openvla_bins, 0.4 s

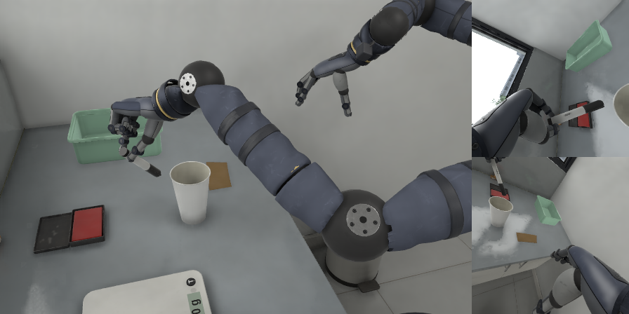R 205 -120 910, -1 83 55, -87 -28 41, 96, tips 15 -12 123, 21 106 124, 4 106 125, -13 107 122, -28 104 102. L -205 -13 735, -45 82 34, 69 56 -45, 5, tips 16 -32 125, 16 -59 126, 7 -45 63, -11 -42 56, -22 -42 51. Camera 1486, 1 -83 -55

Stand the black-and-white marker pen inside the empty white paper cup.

128 128 128 128 128 128 255 128 128 128 128 128 128 128 128 128 128 128 128 128 128 128 148 92 118 89 129 170 0 128 128 128 128 128 128 128 128 128 128 128 128 128 128 128
